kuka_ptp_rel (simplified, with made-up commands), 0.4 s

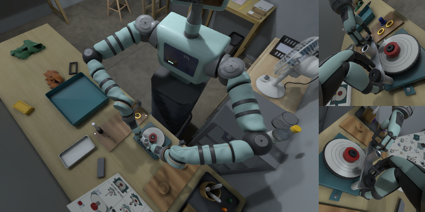R joints 76 43 -80 104 78 -52 35, 459 1 89, 0 -2 -100, 46 89 -2, 41, tips 13 13 105, 18 66 105, 3 66 105. L joints 73 62 -80 99 120 -49 -28, 479 145 90, 0 2 -100, -17 99 2, 41, tips 13 -12 104, 18 -66 105, 3 -66 105. Torso joints 259. Base. Camera 609 209 850, -41 -24 -88, -58 81 5

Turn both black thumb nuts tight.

R: PTP_REL {A1 -1.01, A2 -6.10, A3 5.61, A4 -17.31, A5 42.06, A6 -14.77, A7 -61.82}
R: GRIP(41.7)
L: PTP_REL {A1 -1.13, A2 2.24, A3 -1.27, A4 14.24, A5 -50.58, A6 -1.45, A7 78.03}
L: GRIP(40.7)
SET_torso({t1 0.9})
